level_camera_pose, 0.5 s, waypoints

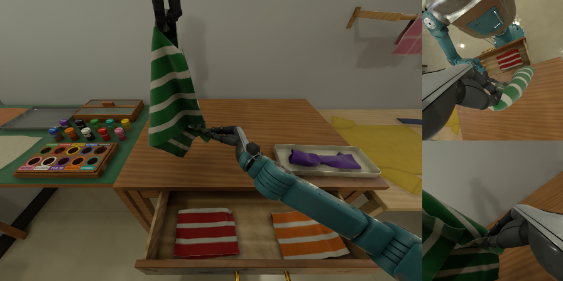R -3 303 369, -92 11 37, 37 -1 93, 0, tips 15 42 126, 21 51 126, 6 49 127. L -89 24 363, -15 80 58, -45 -57 68, 0, tips 15 -47 124, 23 -52 126, 3 -44 124. Base. Head 0 42. Camera 1308, 0 67 74, 100 0 0
R499576342408511537537499593000t500500500i500500500m500500500 L478506341485580558455443568000t500500500i500500500m500500500 B500500500 E500500

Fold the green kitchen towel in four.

R507573343406526524523494597000t504535484i498477489m499488493 L473508341491574566480433572000t503473486i496521490m502507495
